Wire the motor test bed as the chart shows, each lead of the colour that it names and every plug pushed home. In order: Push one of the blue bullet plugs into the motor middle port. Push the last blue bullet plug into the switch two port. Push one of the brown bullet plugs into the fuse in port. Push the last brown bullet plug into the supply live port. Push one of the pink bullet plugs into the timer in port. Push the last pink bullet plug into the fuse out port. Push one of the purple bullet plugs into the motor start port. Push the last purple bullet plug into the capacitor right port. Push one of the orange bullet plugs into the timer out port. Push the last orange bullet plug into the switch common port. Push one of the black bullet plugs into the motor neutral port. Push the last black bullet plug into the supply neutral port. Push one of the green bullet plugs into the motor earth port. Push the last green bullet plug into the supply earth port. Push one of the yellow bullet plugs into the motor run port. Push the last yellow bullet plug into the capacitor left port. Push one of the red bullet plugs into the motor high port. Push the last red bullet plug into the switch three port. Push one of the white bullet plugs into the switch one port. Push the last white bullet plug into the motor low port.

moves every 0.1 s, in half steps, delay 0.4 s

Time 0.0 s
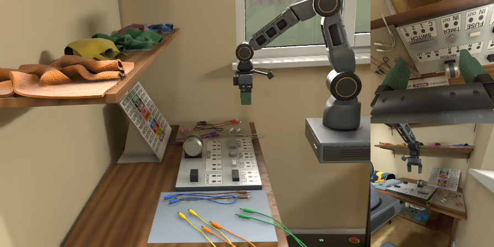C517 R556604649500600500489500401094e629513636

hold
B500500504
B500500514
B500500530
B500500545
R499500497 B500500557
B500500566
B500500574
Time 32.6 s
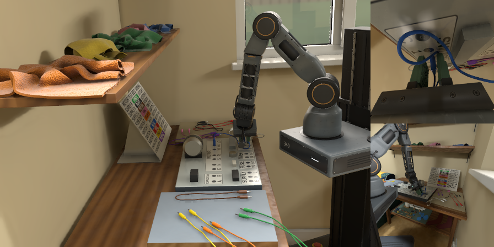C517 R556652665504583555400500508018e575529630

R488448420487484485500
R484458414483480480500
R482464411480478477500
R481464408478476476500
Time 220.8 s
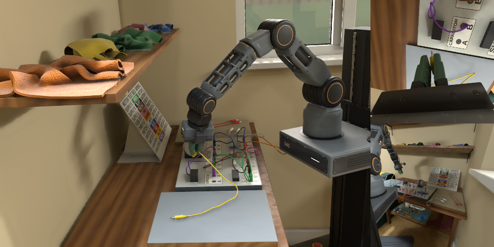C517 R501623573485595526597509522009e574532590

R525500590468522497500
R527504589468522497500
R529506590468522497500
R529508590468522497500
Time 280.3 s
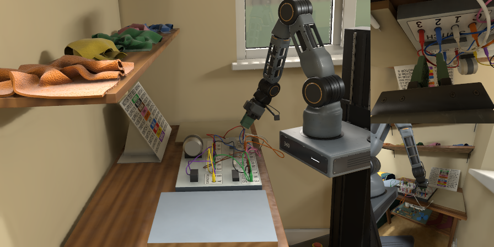C517 R557638673445584504496502400017e603519642

R492482512497538501500
R492482512496538500500
R494482513496540500500
R496480509495538502500
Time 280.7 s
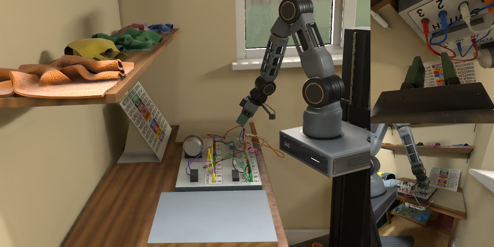C517 R554634677448584518468501405033e603517638

R497480510493538501500
R499480511490538502500
R497482510487538503500
R500486509485536504500
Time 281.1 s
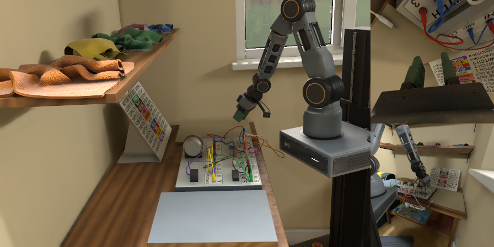C517 R552631679455584529443498418033e603516634

R503490508485536504500
R502490510484536505500
R504492511482534505500
R505494512479532505500
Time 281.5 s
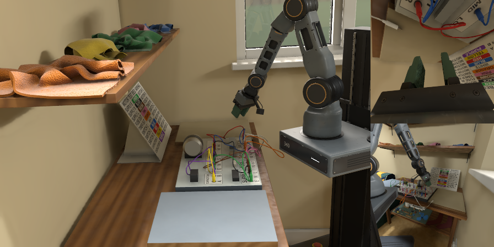C517 R552627681462586534423491437033e605514630

R505496512479532507500
R504496511479532510500
R505498512479532510500
R508500511478532509500
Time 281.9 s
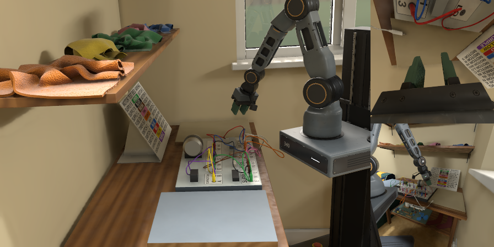C517 R552625683468589533410482460033e605514630

R506500510477530511500
R506500510477530511500
R508502511477530511500
R508502511476530513500
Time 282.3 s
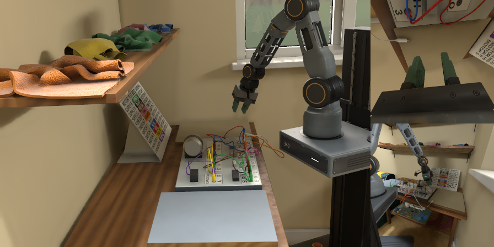C517 R553624685469591526405472485033e606514631

R508502511478528514500
R507504512478528514500
R507506512477528515500
R510506512477528515500
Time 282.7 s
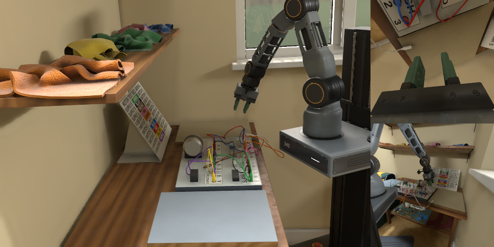C517 R555624687466593518407464511033e606515634

R511506510477528515500
R508506511479528516500
R508506511479528516500
R510508512479526516500
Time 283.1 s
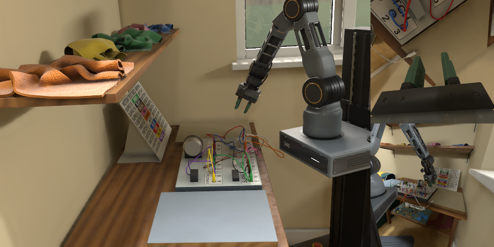C517 R556625690460591510416459536033e606516638

R510510512476526517500
R508510511476528517500
R509510509478528518500
R509510509479528516500
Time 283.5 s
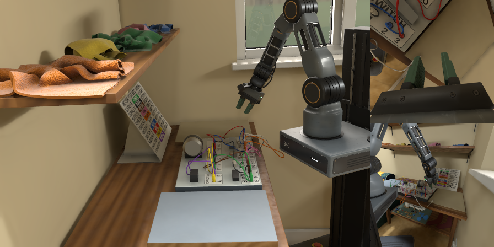C517 R558626692450587505431457559033e607517642

R511514510478528518500
R509514509478528518500
R509516509478528518500
R508518506479526516500
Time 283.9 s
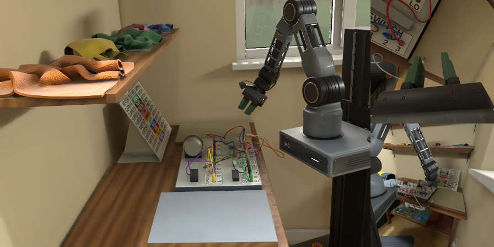C517 R560628694440580501450461577033e608520647

R509520504479526516500
R510522503478528518500
R508526502478528518500
R507530499478526518500
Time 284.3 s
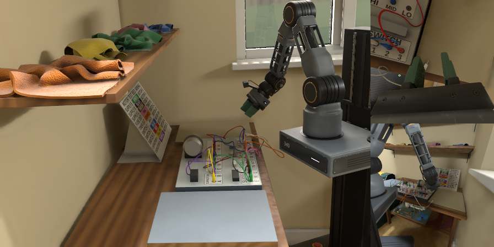C517 R562631696431572502472470591033e610523654

R508536497479526516500
R507544495479524514500
R504550493483520512500
R501544494489512508500
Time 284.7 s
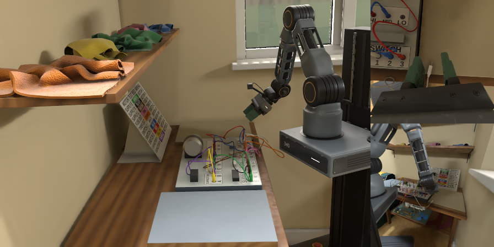C517 R564636697423563506493483598033e611527660

R500534496
R499520497
hold
hold
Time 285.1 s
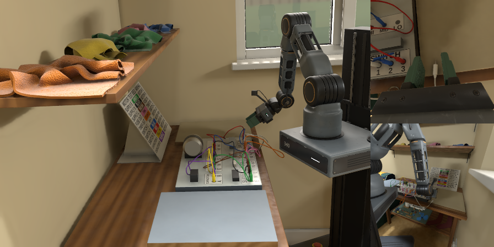C517 R565645696418556511511498599033e610535669

hold
R502502501500502500483
R504506502500506500500
R504510502500510500500
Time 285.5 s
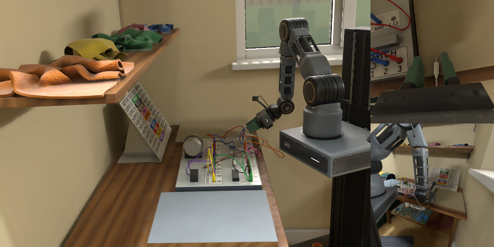C517 R565649696417554511513500599033e610539673

R504510502500512500500
R504510502498512499500
R505510503498512499500
R504512502500510500500
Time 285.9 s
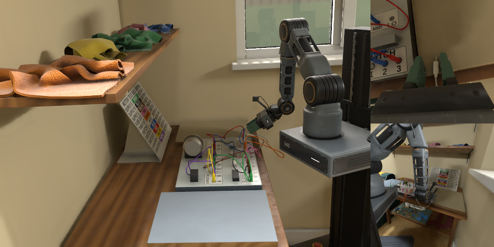C517 R566650696417554514516500599025e610540673

R502510501
R500510500
R500510500
R500512500
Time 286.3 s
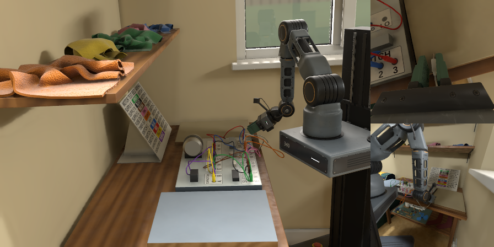C517 R566652696419555520524500597016e609541674

R500510500
R500510500
R500500500
hold
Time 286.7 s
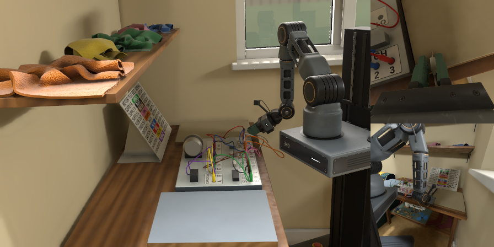C517 R566654696419554521526500597016e609543676

hold
hold
hold
hold
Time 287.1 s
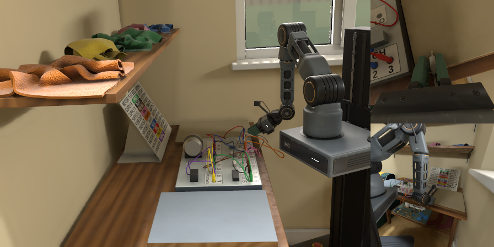C517 R567655696419554522526500597016e609544676

hold
R500500500500500500483
hold
hold
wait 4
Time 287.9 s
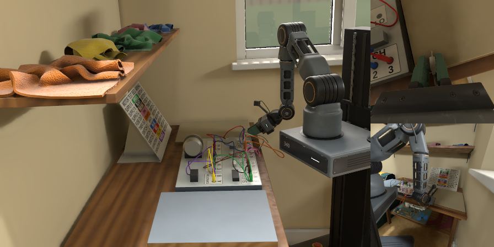C517 R567655696419554521526500597013e609544676

hold
R501480503
R503458508504500497500
R499434520510500489500
R491420531514500480500
R480424532518500473500
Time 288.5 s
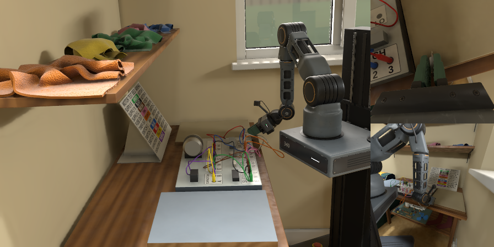C517 R567655696419554521526500597009e609544676

R472440526520500469500
R465458516519500467500
R462466506517498466500
R461474494515498465500
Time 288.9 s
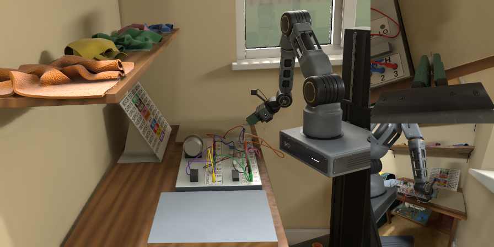C517 R566641701425561526525490596009e609532666

R462480486513498464500
R462486481511496463500
R462488477509494464500
R471492477505494471500
